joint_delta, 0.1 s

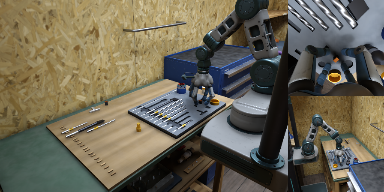R joints 85 -82 18 128 0 34 88, 381 -177 52, 0 0 -100, 0 -100 0, 51, tips 0 -35 157, 35 0 157, 0 35 157, -35 0 158. Torso joints 578. Base. Camera -178 757 567, 67 -62 -42, -69 -73 -3

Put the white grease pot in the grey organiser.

R500500492500500508500501t500500500i500500500m500501500r500500500 B500500500
